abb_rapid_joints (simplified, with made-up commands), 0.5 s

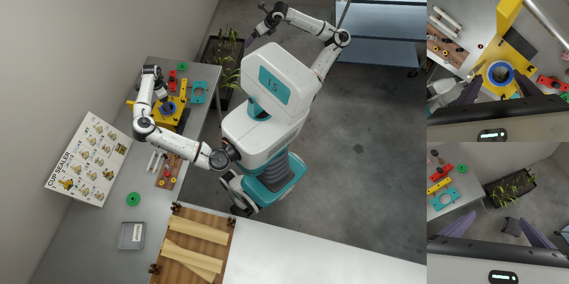R joints 132 76 -104 111 -88 87 -145, 484 -381 284, 50 0 -87, 0 -100 0, 128. L joints 115 33 -113 78 -69 86 -58, 544 219 171, 1 1 -100, 99 -13 1, 90. Torso joints 252. Base. Camera -279 421 1209, 41 -22 -89, -62 -78 -9
T_ROB_R: MoveAbsJ [132.2,75.7,-104.3,111.2,-88.1,86.5,-144.7], v10, fine, tool0;
T_ROB_R: g_MoveTo 128.0;
T_ROB_L: MoveAbsJ [114.8,33.1,-112.6,77.6,-68.8,86.3,-57.7], v10, fine, tool0;
T_ROB_L: g_MoveTo 90.2;
Set_torso [252.4];
Set_base [0.0,0.0,0.0];

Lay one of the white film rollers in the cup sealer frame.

T_ROB_L: MoveAbsJ [119.7,52.5,-116.3,95.7,-73.0,86.6,-41.7], v300, fine, tool0;
T_ROB_L: g_MoveTo 55.2;
Set_base [-0.1,0.0,0.0];
